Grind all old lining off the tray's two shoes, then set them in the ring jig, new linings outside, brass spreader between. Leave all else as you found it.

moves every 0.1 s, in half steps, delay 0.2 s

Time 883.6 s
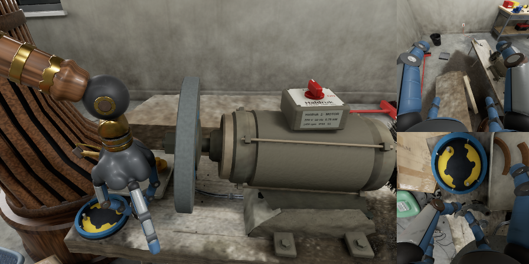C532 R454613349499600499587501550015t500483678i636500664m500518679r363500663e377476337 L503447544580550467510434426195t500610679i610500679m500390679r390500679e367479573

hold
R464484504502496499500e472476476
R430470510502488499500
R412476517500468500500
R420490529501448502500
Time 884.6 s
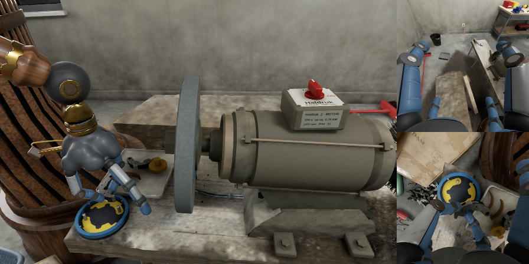C532 R435609361500600500542500591015t500483678i640500661m500518679r360500661e374464323 L503447544580550467510434426195t500610679i610500679m500390679r390500679e367479573

R502502558501434502500
R505502559501434502500e587496479
R511500559501434502500
R520500554501434502500
R530500548500434500500
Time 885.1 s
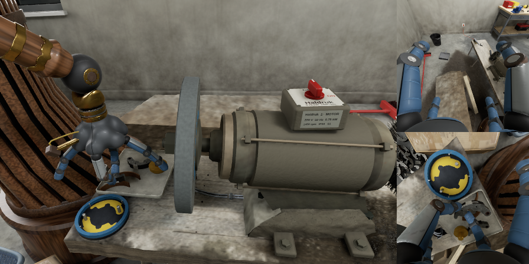C532 R436609376500600500480500598015t500483678i640500661m500518679r360500661e395464318 L503447544580550467510434426195t500610679i610500679m500390679r390500679e367479572

R557502533500440500500
R579506519501450502500
R575524507501466502500
R555540500500482500500
R530544498
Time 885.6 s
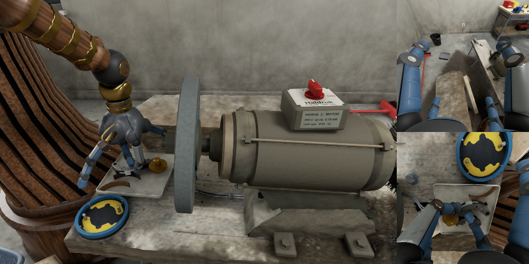C532 R451612384499600500435499576015t500483678i640500661m500518679r360500661e423464321 L503447544580550467510434426195t500610679i610500679m500390679r390500679e367479572

R512538498
R503530500
R501524502
R500514500
hold
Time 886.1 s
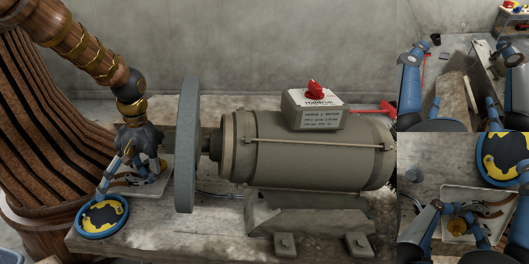C532 R455621383499600500433499574015t500483678i640500661m500518679r360500661e427469328 L503446544580550467510434426195t500610679i610500679m500390679r390500679e367479572

hold
hold
R501502502t500513493m500479488
Rt500499500m500499500
Rm500501500
Rt500499500m500502500
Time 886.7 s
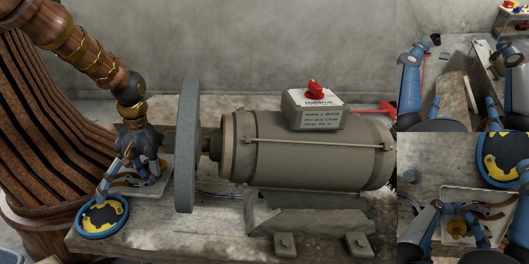C532 R455622383500600500433499574016t500483678i640500661m500519679r360500661e426469328 L503447544580550467510434426195t500610679i610500679m500390679r390500679e367479572

Rt500499499m500502499
Rt500498499m500502499
Rt500494500i502500499m500505500r497500499
Ri502500500m500505500r498500500
Ri501500500m500503500r499500500
Ri502500499r497500498
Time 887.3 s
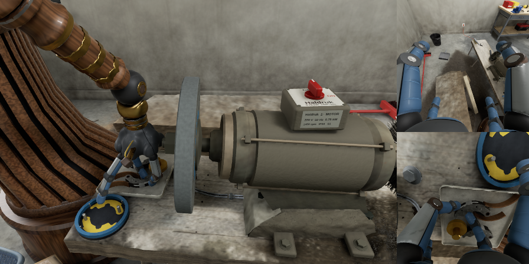C532 R455622383500600500433499574027t500477678i641500660m500524679r358500660e426469328 L503447544580550467510434426195t500610679i610500679m500390679r390500679e367479572

Ri503500498
hold
Rr499500499
hold
R498490501
R498470501
R487450503
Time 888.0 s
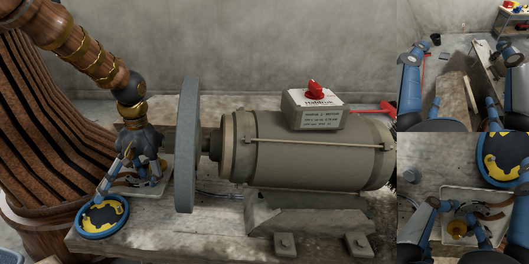C532 R455621383500600500433500574031t500474678i646500658m500526679r355500658e426469327 L503447544580550467510434426195t500610679i610500679m500390679r390500679e367479572

R465436506
R463446505
R480474504
hold
hold
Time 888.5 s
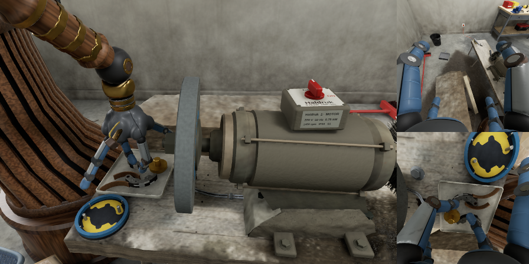C532 R449608384500600500433500574031t500474678i645500658m500526679r354500658e422462319 L502446544580550467510434426195t500610679i610500679m500390679r390500679e367479572

hold
hold
R488444502t500502500m500498500
R476388502t500504500m500495500e485434436
R471366503i501500499
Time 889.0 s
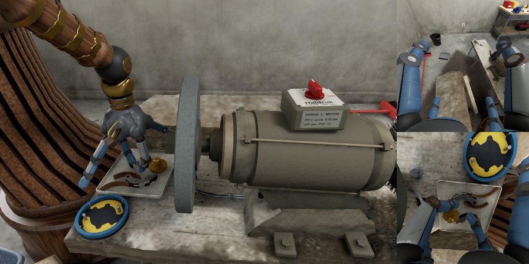C532 R448603384500600500433500574031t500475678i645500658m500525679r354500658e421460317 L503447544580550467510434426195t500610679i610500679m500390679r390500679e367479572

R473368505t500502499i500499500m500496498
R473368505t500510495i496500504m500485492r504500504
R471370503t500502499i499500500m500496498r500500501
R476384502t500507497i496500503m500489495r505500504e445444460
R480400504t500510494i494500505m500485491r506500505e396472476
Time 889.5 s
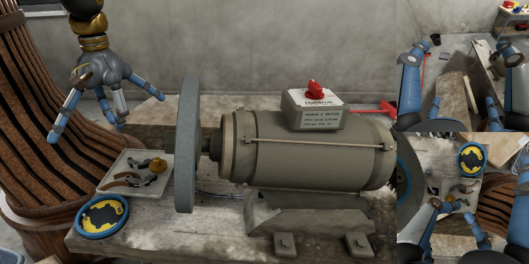C532 R440567384500600500433500574010t500484675i643500660m500513674r356500659e416441302 L503447544580550467510434426195t500610679i610500679m500390679r390500679e367479572

R484406503500500500500t500512493i492500506m500482489r509500507e367488492
R499400498499498498500t500492505i504500497m500511507r493500494e362492502
R516396491499496496500i507500494m500516509r488500490e372492509
R554412477498496494500t500491506e392510524
R592436464498494491500r495500496e414536541
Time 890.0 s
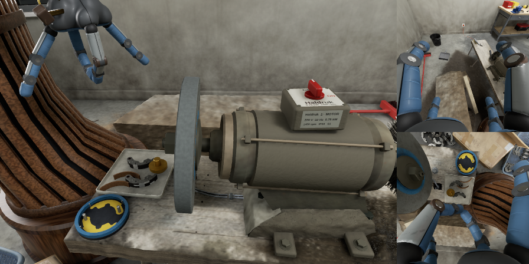C532 R438538383502600500432501573011t500482677i643500660m500513676r360500663e385438300 L502446544580550467510434426195t500610679i610500679m500390679r390500679e367479572

R617458456499492490500r499500499e436562560
R627472452498492488500e459582572
R632480451497492490500r499500499e506570553
R631484454497492490500
R634490460496492493500
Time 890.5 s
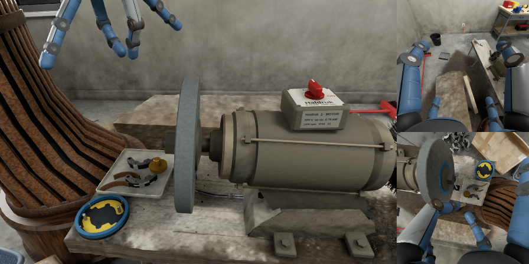C532 R468526371509600500427507568021t500479679i646500657m500520678r356500659e376456315 L503447544580550467510434426195t500610679i610500679m500390679r390500679e367479573

R638494464496494495500r498500498
R640500470497492497500
R641506477499492498500
R635510485498492501500e608514519
R628514491498494504500r497500497e607510524
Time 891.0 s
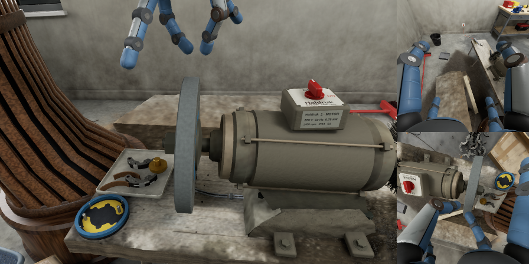C532 R504525361511599500422508563021t500479679i646500657m500520678r356500660e405460314 L503447544580550467510434426195t500610679i610500679m500390679r390500679e367479572

R623518493498494504500e609494517
R620520496498494504500e607492524
R618520497500494506500e607488530
R618520497500492506500e611474529
R618520497500492506500e612464530
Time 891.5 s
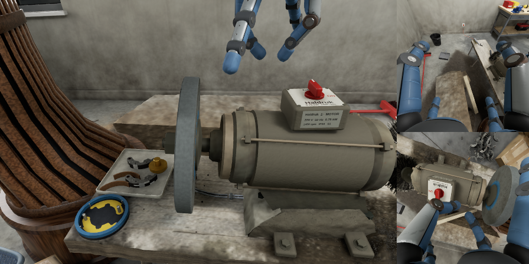C532 R536529359503600500418502558021t500479679i646500657m500520678r356500660e438459322 L503447544580550467510434426195t500610679i610500679m500390679r390500679e367479572

R582514498
R535506501499500498500
hold
hold
hold
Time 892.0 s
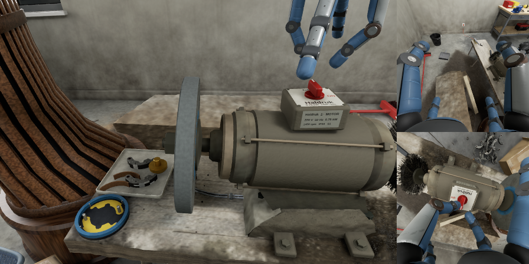C532 R553532358500600500416500555021t500479679i646500657m500520678r356500660e455453327 L503446544580550467510434426195t500610679i610500679m500390679r390500679e367479572

hold
R501506502
R501508502
hold
hold
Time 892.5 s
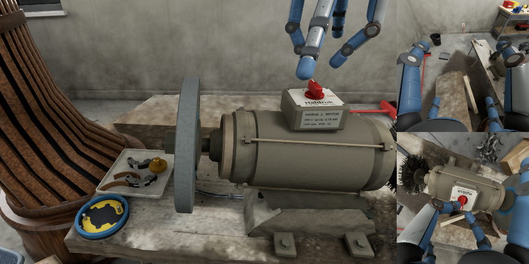C532 R553532358501600500416500555021t500479679i646500657m500520678r356500660e455454327 L503447544580550467510434426195t500610679i610500679m500390679r390500679e367479572

R501518504498500501500
R501534504
R501542504
R503542503
R501542502
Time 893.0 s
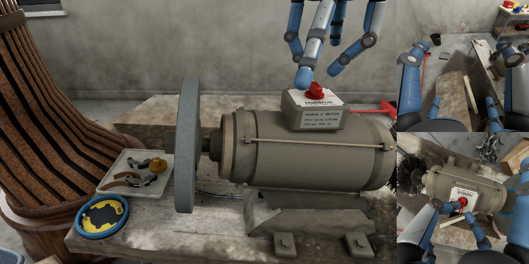C532 R553538358500600500416500555021t500479679i646500657m500520678r356500660e456455328 L503447544580550467510434426195t500610679i610500679m500390679r390500679e367479572

R501540502500500500500
R500524503
R500510503
hold
hold
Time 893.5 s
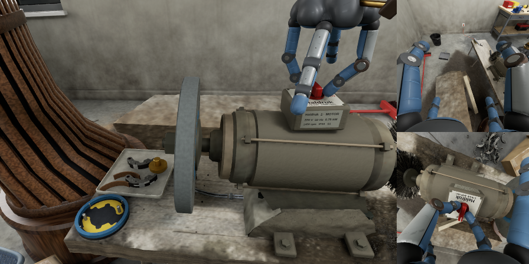C532 R553546358500600500416500555021t500479679i646500657m500520678r356500660e456456330 L503447544580550467510434426195t500610679i610500679m500390679r390500679e367479572

hold
hold
R501500502
R500498503
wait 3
R501504502500532500500e492516509
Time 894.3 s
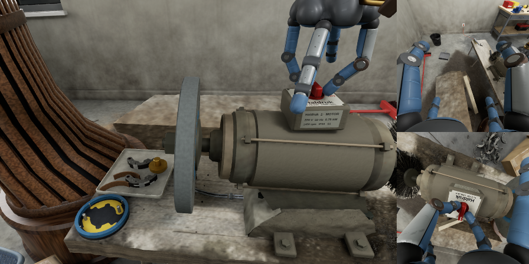C532 R553545358500600500416500555021t500479679i646500657m500520678r356500660e456456330 L503446544580550467510434426195t500610679i610500679m500390679r390500679e367479572

R503506500500564500500
R501506502500574500500
R501502502500574500500e487526522
R501504502498576501500
R500504503498576501500t500502499
